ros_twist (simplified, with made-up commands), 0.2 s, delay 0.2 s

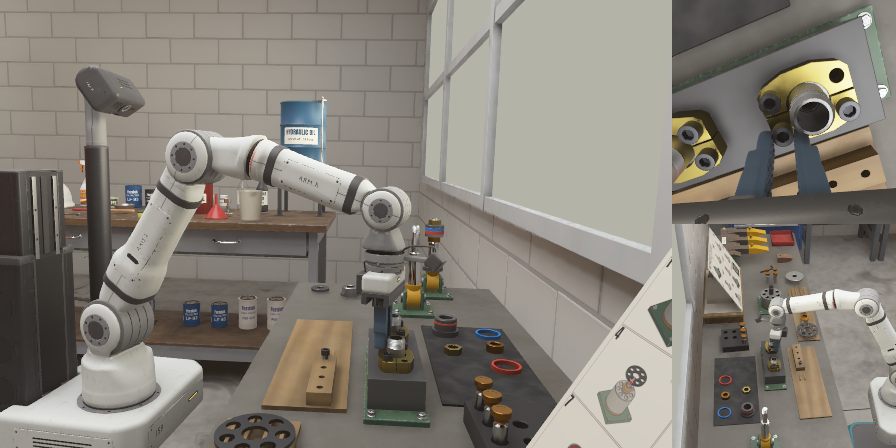R 620 -105 92, 0 0 -100, -18 -98 0, 16. Base. Camera 679 -957 397, -16 98 -13, 99 17 2

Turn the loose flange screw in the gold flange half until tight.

twist: {linear: {x: 0.009, y: 0.016, z: 0.000}, angular: {x: 0.02, y: 0.00, z: -2.05}}
gripper: {position: 0.010}
cmd_vel: {linear: {x: 0.000, y: 0.000}, angular: {z: 0.00}}
